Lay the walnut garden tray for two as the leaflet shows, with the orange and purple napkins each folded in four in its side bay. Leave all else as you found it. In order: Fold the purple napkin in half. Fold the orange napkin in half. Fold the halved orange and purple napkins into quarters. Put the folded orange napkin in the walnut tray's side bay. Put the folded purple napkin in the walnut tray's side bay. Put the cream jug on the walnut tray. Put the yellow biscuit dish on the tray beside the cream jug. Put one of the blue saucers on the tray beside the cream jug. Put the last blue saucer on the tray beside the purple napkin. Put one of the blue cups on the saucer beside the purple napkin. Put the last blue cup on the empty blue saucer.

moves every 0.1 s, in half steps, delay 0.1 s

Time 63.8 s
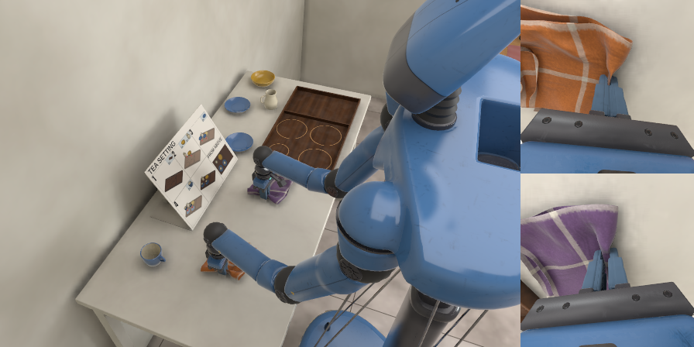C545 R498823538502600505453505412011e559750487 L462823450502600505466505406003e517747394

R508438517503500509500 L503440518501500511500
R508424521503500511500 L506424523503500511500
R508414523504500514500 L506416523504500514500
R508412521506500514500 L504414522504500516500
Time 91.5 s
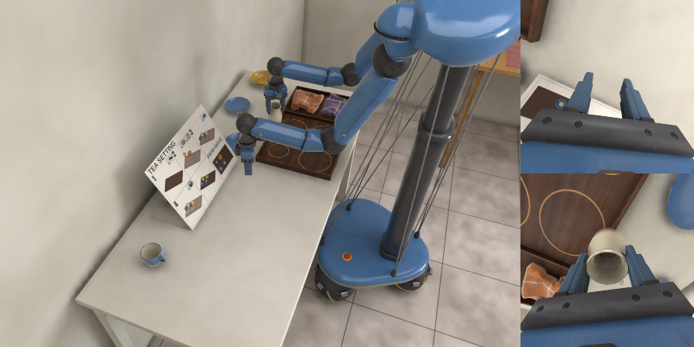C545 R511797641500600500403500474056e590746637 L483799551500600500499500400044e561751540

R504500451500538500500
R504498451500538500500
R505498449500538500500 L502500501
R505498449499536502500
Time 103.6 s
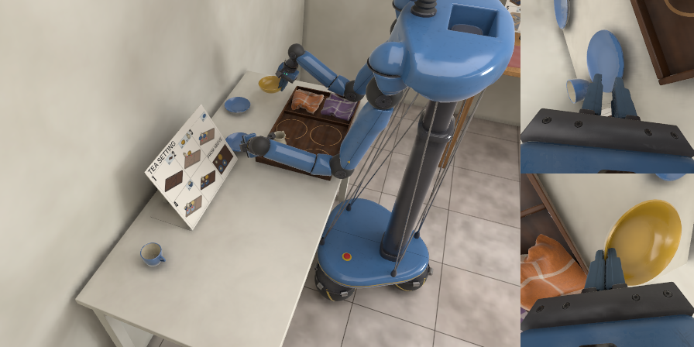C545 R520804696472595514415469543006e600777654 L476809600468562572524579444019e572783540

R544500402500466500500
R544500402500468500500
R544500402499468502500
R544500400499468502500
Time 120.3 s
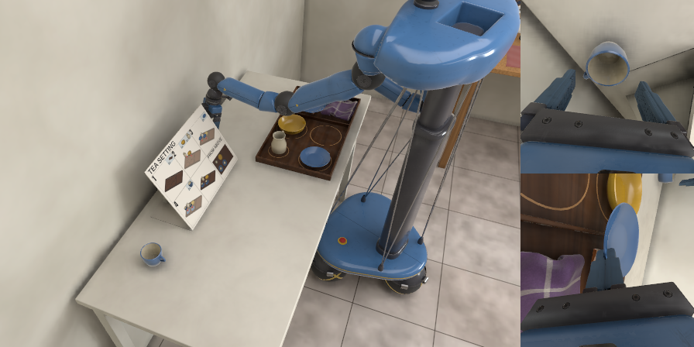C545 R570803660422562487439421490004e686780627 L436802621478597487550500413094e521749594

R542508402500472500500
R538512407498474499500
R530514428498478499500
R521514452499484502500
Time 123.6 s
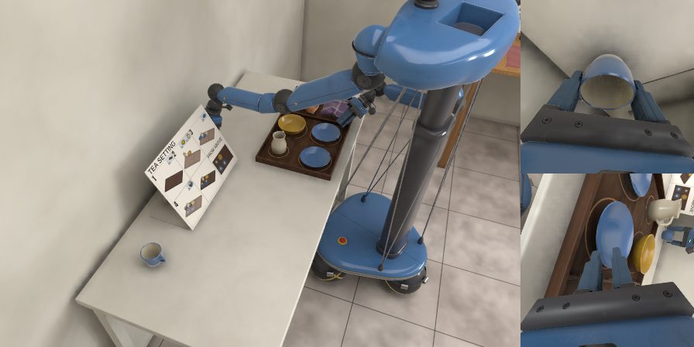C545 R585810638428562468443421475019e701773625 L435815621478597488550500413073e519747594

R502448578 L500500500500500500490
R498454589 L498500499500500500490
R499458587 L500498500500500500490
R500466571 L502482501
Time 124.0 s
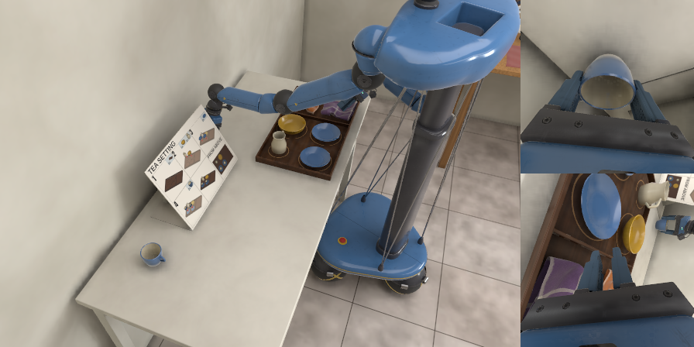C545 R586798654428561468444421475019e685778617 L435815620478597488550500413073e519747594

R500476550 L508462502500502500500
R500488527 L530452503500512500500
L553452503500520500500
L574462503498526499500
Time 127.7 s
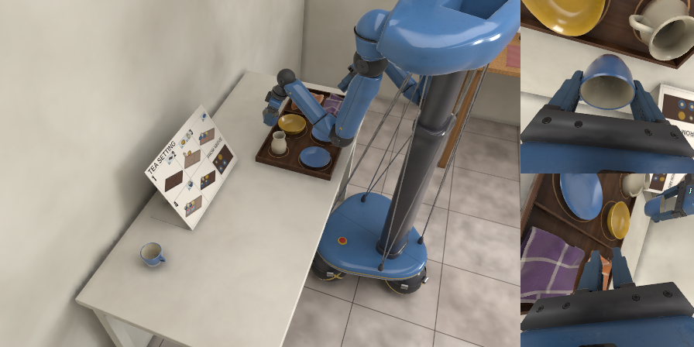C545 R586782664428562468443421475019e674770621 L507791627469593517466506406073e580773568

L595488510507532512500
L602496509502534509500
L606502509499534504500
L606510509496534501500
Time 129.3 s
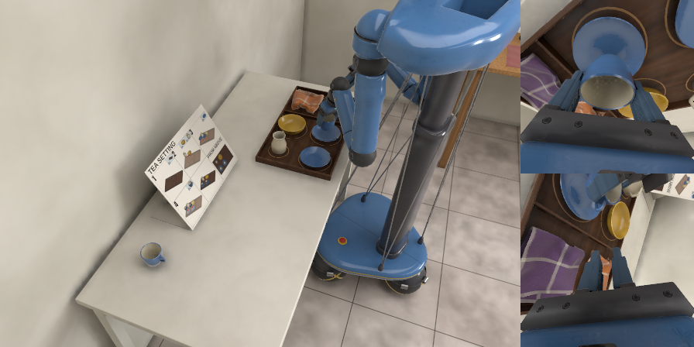C545 R586782664428562468444421475019e674770621 L568802631487597523412500452073e591772544

L502512501
L503526503
L503534503
L504536501
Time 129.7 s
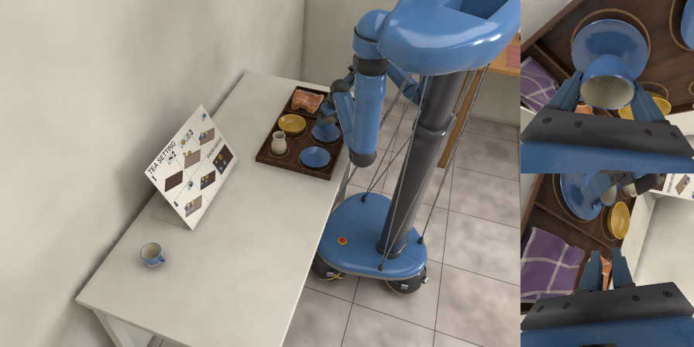C545 R586782664428562468443421475019e674770621 L568806632487597523412500452073e591772543

L502530501
L500520500500500500521
L500508500
hold
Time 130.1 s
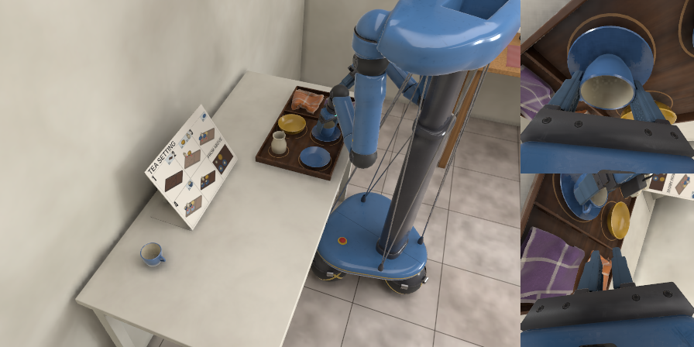C545 R586782664428562468444421475019e674770621 L569812632487597523412500452077e591771541

hold
hold
hold
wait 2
L501478496
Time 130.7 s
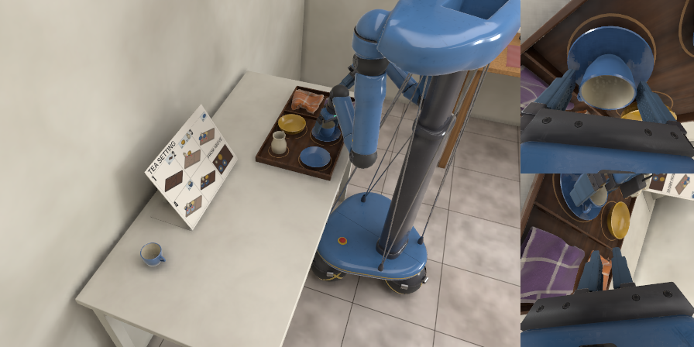C545 R586782664428562468444421475019e674770621 L569812632487597523412500452094e591771541

L500454492
L492438483
L480432469
L460446451
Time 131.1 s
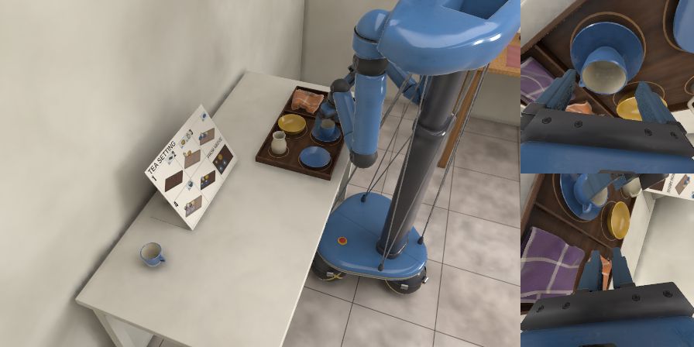C545 R586782664428562468444421475019e674770621 L568802629487596523412500452094e591771542

L448468437
L452486444
L466494461
L481500480
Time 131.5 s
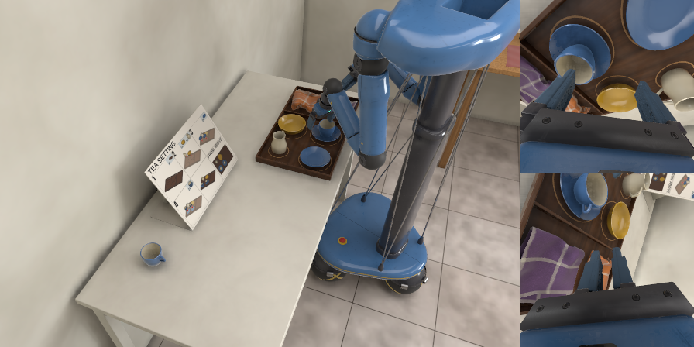C545 R586782664428562468444421475019e674770621 L558795617488596523412500452094e598770538

hold
R500500500 L500500500
hold
hold
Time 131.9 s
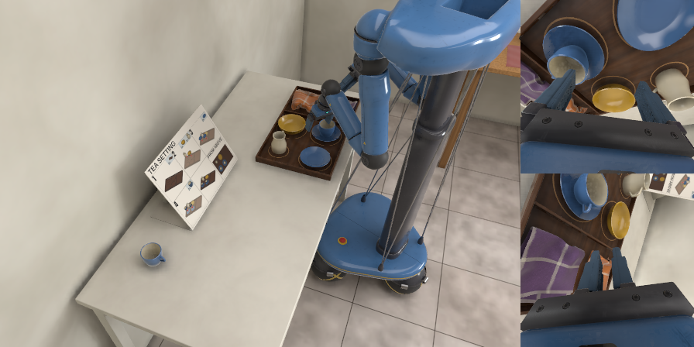C545 R586782664428562468444421475019e674770621 L556795616487597523412500452094e600769538

B499502500
B497506500
B495511500
B493516500
R499498496502500501500 B491520500
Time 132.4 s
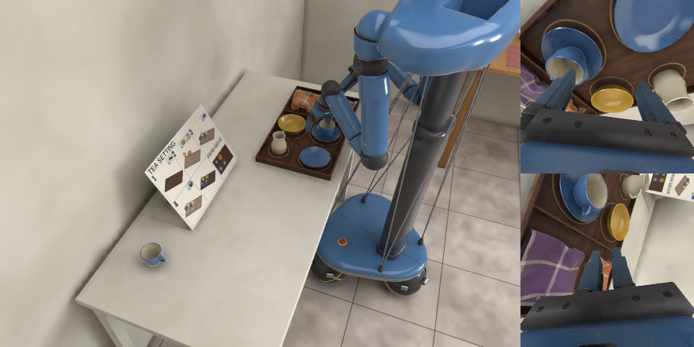C545 R586782662428561468444421476019e673770619 L556795613487597522412500452094e600769535

B489524500
B487528500
B485532500
B484534500
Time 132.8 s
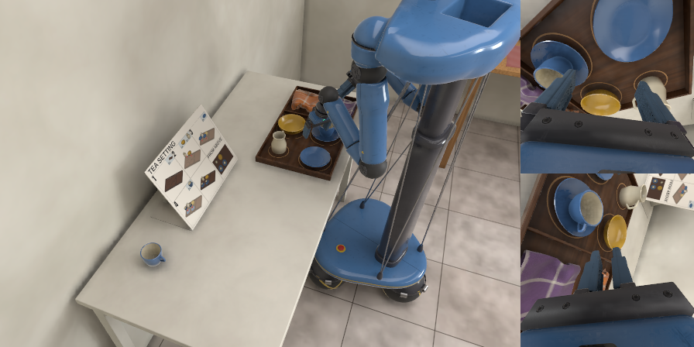C545 R582782649428562468444421475019e669769604 L552795600487597523412500452094e595769521

B483537500
B482540500
B481542500
B480543500
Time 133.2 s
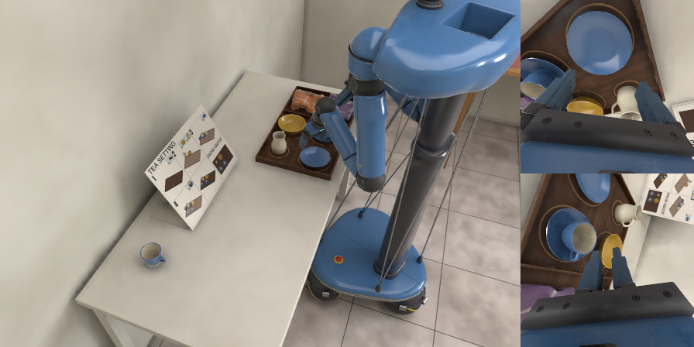C545 R576782630428562468444421475019e663769585 L546795582487597523412500452094e590769502

B479545500
B479546500
B479546500
B479546500
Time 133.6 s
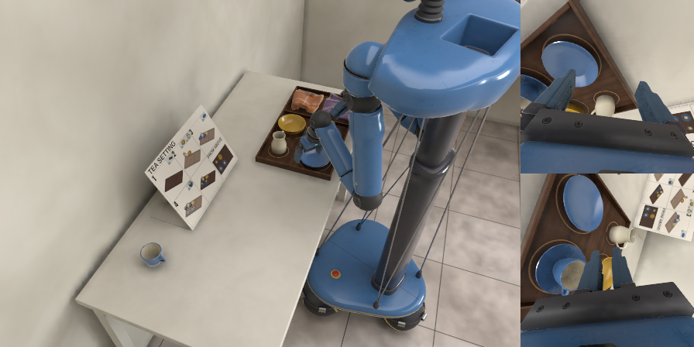C545 R571782612428562468444421475019e659769569 L541795564487597523412500452094e585769486

B479545500
B479545500
B480543500
B481541500
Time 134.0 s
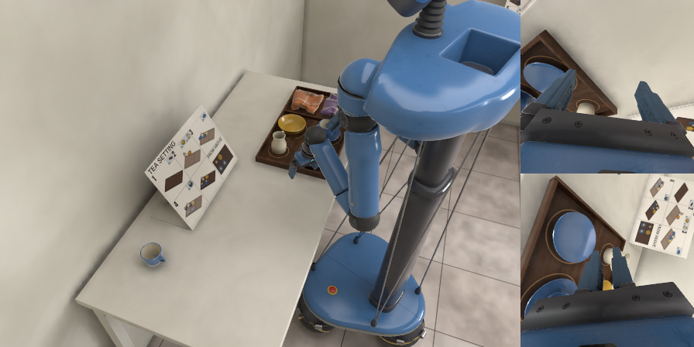C545 R564782590428562468444421475019e652769548 L534795542487597523412500452094e579769465

B482539500
B483537500
B485533500
B486530500
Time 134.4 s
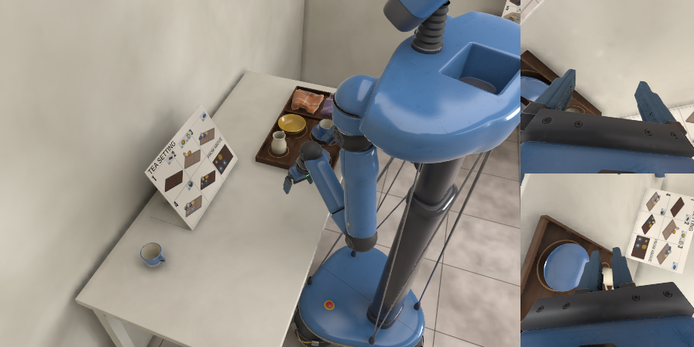C545 R558782570428562468444421475019e646769526 L528795521487597523412500452094e572769442

B488526500
B489523500
B491519500
B493514500
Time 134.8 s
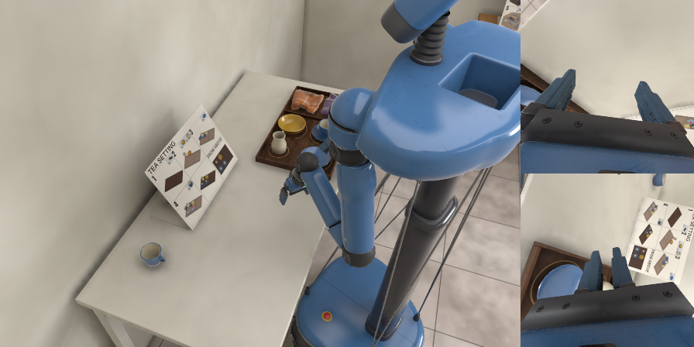C545 R555782558428562468444421475019e643769514 L525795510487597523412500452094e569769431

B496509500
B498505500
hold
hold
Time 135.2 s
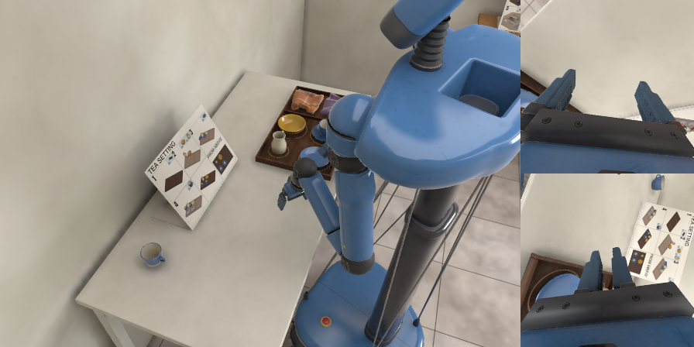C545 R554782554428562468444421475019e642769512 L524795506487596523412500452094e568769429

hold
hold
hold
L479500492500498500500
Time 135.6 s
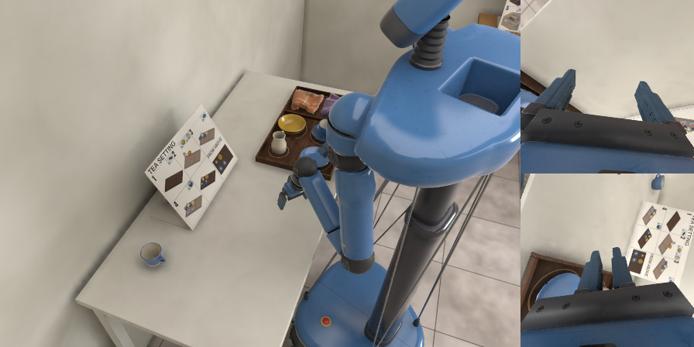C545 R554782554428562468444421475019e642769512 L524795506487597523412500452094e568769429

L459502484
L436504477500496500500
L417504471500494500500
L408504466500494500500
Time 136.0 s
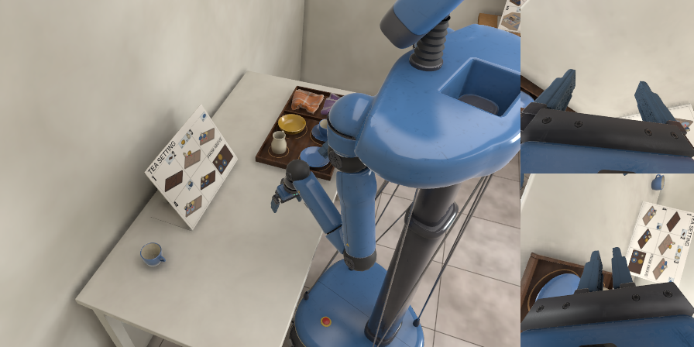C545 R554782554428562468444421475019e642769512 L513796502487597523414500450094e571771436

L404504465499494502500
L402506465499494502500
L403506463498492499500
L403504463498492499500
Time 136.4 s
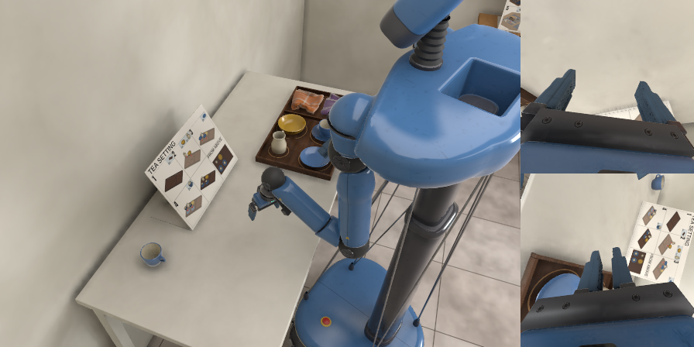C545 R554782554428562468444421475019e642769512 L495797495486596523416500446094e566773446

L402504465499494502500
L404504465499494502500
L404504465499492502500
L402504465498492501500
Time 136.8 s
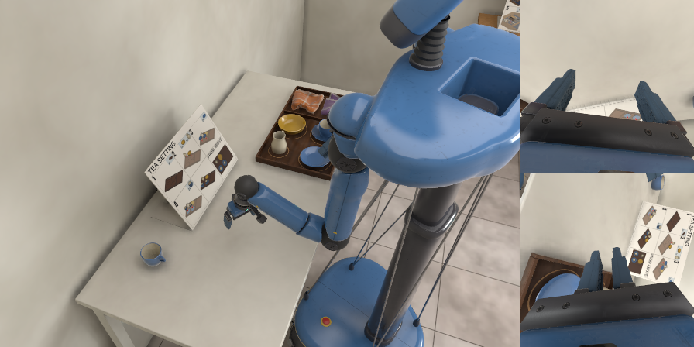C545 R554782554428562468444421475019e642769512 L473798487485596522418501442094e552774453

L402504465498494501500
L402504465500494500500
L404504465500494500500
L404504465499492502500
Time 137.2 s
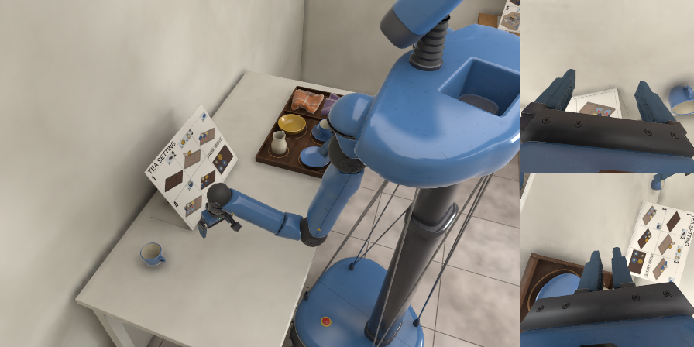C545 R554782554428562468444421475019e642769512 L449799478485597521422501438094e530770456

L404504465499492502500
L404504465500494500500
L404504465500494500500
L404504465499494502500
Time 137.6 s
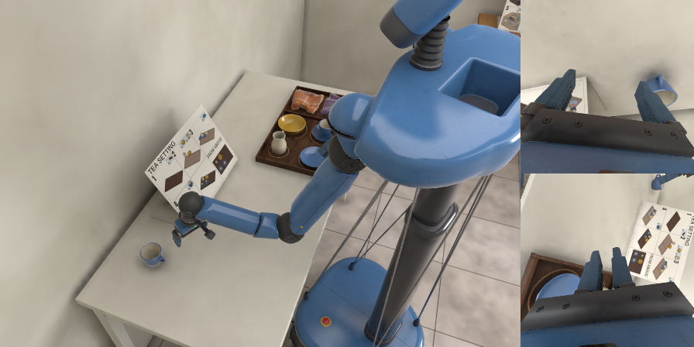C545 R554782554428562468444421475019e642769512 L428801470484597520425501434094e512763454

L406504466499494502500
L408504466499492502500
L413502470498494501500
L432502478498496501500
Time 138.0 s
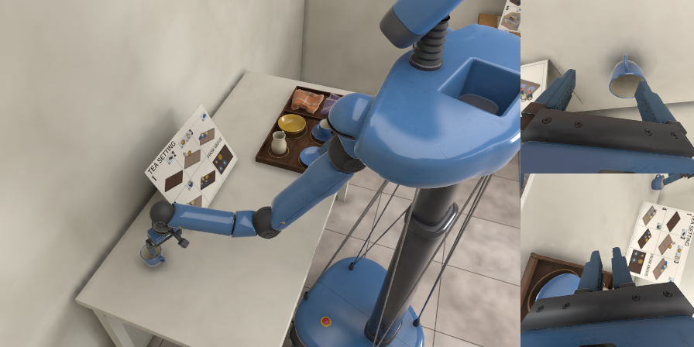C545 R554782554428562468444421475019e642769512 L407802462482597519428501430094e495751452

L454500486499496502500
L477500493
hold
hold
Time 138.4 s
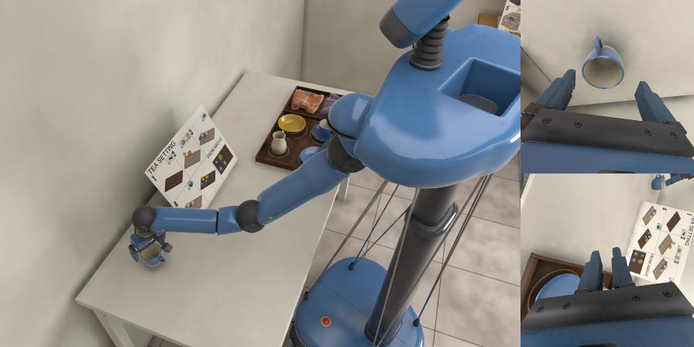C545 R554782554428562468444421475019e642769512 L398802459482597518430500429094e489746451

L502500501500500500500
L501502502
L502514509
L502530515
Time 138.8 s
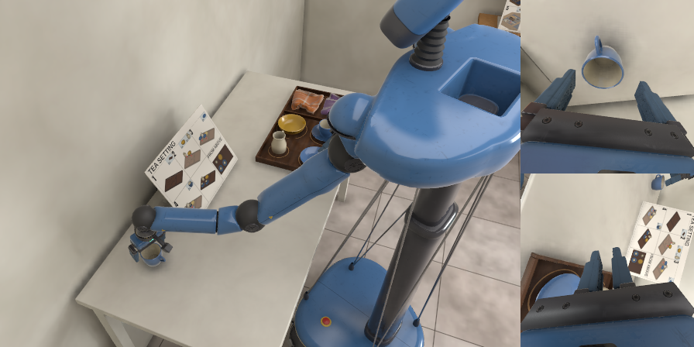C545 R554782554428562468444421475019e642769512 L398802459482597518430500429094e489746451

L500542515
L497546510
L496542507
L496534505
